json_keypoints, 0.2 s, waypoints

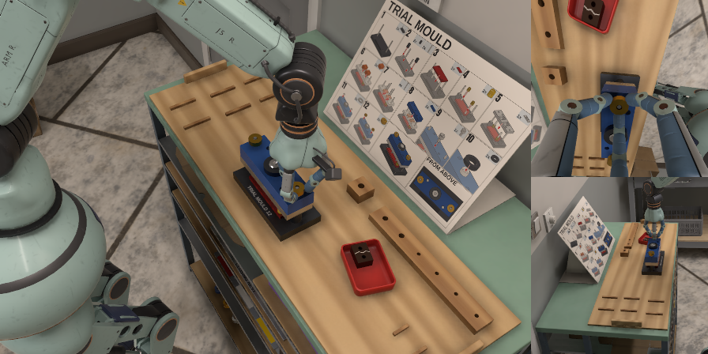R 278 -408 126, 1 -1 -100, -69 72 -1, 23, tips 0 -20 147, 16 9 147, -18 10 147. Base. Camera -224 -749 848, 51 42 -75, 62 -79 -2
{"arm": {"points": [276.8, -407.1, 245.6, 292.7, -423.3, 125.8, 262.6, -392.1, 125.4], "thumb": [0.0, -20.3, 146.6], "index": [16.4, 9.1, 146.6], "middle": [-17.5, 9.6, 147.1]}, "base": [0.0, 0.0, 0.000]}

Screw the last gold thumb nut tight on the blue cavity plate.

{"arm": {"points": [276.9, -407.9, 246.4, 299.4, -419.5, 126.5, 255.4, -396.4, 126.3], "thumb": [0.0, -24.3, 146.6], "index": [19.9, 10.6, 146.5], "middle": [-21.1, 11.6, 147.1]}, "base": [0.1, -0.5, 0.000]}
